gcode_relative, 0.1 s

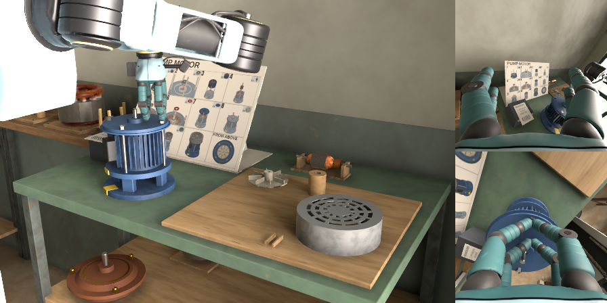R 412 -35 189, 1 -1 -100, -85 -52 0, 0, tips 20 -5 130, 19 8 130, -19 5 131, -19 -5 131. L 412 367 404, 80 -60 -7, -55 -77 31, 112, tips 19 66 131, 19 -66 131, -19 -66 131, -19 66 131. Base. Camera -441 -784 472, 80 51 -32, 54 -84 -1

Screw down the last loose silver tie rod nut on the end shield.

T1 G91 G1 X4.7 Y-0.6 Z-0.1 A-0.1 B-0.1 C-12.5 S0.5
T2 G91 G1 X0.1 Y-0.4 Z0.1
